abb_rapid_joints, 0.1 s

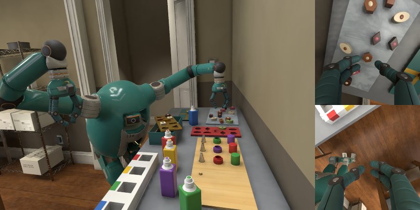R joints 105 117 -41 113 -56 116 -61, 332 -410 196, 0 0 -100, 11 -99 0, 12, tips 0 -15 145, 12 14 146, -12 14 147. L joints 102 110 -65 107 -72 94 -107, 429 445 63, 1 0 -100, -66 -76 -1, 32, tips 0 25 145, 12 -24 146, -12 -24 147. Torso joints 375. Base. Camera 1017 -602 378, -72 65 -23, 68 73 -9
T_ROB_R: MoveAbsJ [104.6,116.9,-40.7,112.6,-56.4,115.5,-61.4], vmax, fine, tool0;
T_ROB_R: g_MoveTo 12.0;
T_ROB_R: Set_thumb [0.0,-15.1,144.9];
T_ROB_R: Set_index [11.5,13.8,146.2];
T_ROB_R: Set_middle [-11.5,14.2,146.7];
T_ROB_L: MoveAbsJ [102.4,110.0,-65.3,106.9,-72.1,93.9,-106.8], vmax, fine, tool0;
T_ROB_L: g_MoveTo 32.2;
T_ROB_L: Set_thumb [0.0,25.2,145.2];
T_ROB_L: Set_index [11.5,-24.1,146.4];
T_ROB_L: Set_middle [-11.5,-24.3,146.9];
Set_torso [375.4];
Set_base [0.0,0.0,0.0];

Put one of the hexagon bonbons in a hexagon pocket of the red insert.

T_ROB_R: g_MoveTo 11.6;
T_ROB_R: Set_index [11.5,13.9,146.1];
T_ROB_R: Set_middle [-11.5,14.4,146.8];
T_ROB_L: MoveAbsJ [102.0,110.2,-65.5,107.3,-72.3,93.0,-106.7], vmax, fine, tool0;
T_ROB_L: g_MoveTo 32.1;
T_ROB_L: Set_thumb [0.0,25.3,145.2];
T_ROB_L: Set_index [11.5,-24.2,146.3];
T_ROB_L: Set_middle [-11.5,-24.4,146.9];
Set_base [0.1,-0.1,0.0];
